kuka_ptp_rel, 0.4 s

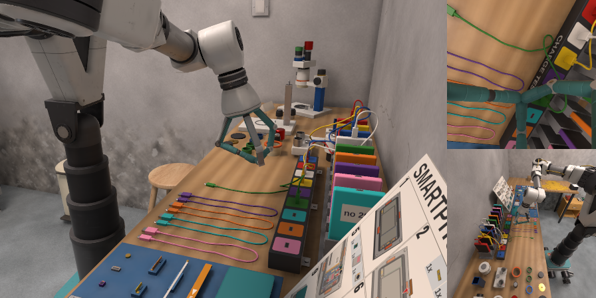R joints 95 40 -111 130 62 -73 102, 519 -77 88, 29 3 -96, 95 -13 28, 0, tips 0 -7 164, 5 3 164, -5 3 163. Torso joints 376. Base. Camera 611 -766 409, -23 90 -36, 97 25 -1

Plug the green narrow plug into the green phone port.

PTP_REL {A1 -0.89, A2 -4.34, A3 3.82, A4 -5.52, A5 18.96, A6 -0.75, A7 -3.58}
GRIP(11.9)
